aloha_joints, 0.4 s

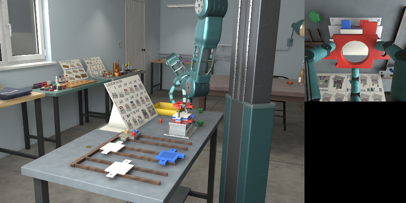R joints 79 6 113 -40 -103 -120, 77 -343 965, 0 0 -100, 90 43 0, 83, tips 0 -55 152, 47 27 152, -34 20 152. Torso joints 799. Base. Camera 555 1123 1316, -21 -95 -22, -98 21 1
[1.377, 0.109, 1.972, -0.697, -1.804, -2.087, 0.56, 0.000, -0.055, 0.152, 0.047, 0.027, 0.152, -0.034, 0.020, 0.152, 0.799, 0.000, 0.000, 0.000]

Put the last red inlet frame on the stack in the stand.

[1.377, 0.104, 1.961, -0.695, -1.792, -2.077, 0.46, -0.001, -0.031, 0.148, 0.011, 0.016, 0.143, 0.000, 0.003, 0.136, 0.799, 0.000, 0.000, 0.000]
